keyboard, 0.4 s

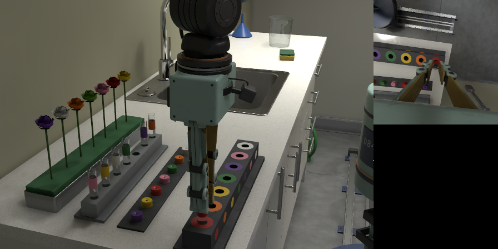R 28 453 771, 0 100 0, -33 0 -94, 23. Base. Camera 562, 0 38 93, 100 0 0

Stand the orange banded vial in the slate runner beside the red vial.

> z11
